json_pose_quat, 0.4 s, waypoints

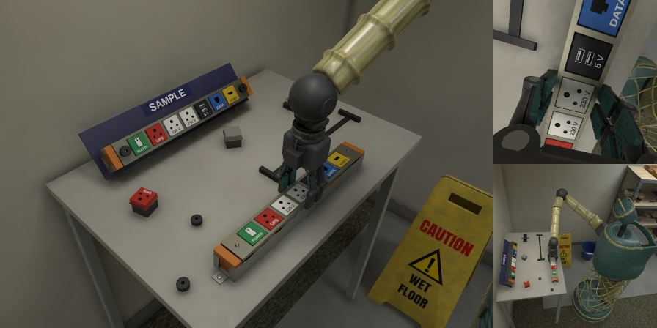R 560 -177 912, -1 0 -100, -100 9 1, 58. Base. Camera 278 399 1523, 45 -61 -65, -79 -61 2
{"arm": {"position": [0.560, -0.177, 0.912], "rotation": [0.001, 0.676, -0.737, -0.003], "gripper": 0.058}, "base": [0.000, 0.000, 0.000]}

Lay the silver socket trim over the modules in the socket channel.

{"arm": {"position": [0.560, -0.177, 0.909], "rotation": [-0.001, 0.676, -0.737, -0.005], "gripper": 0.052}}
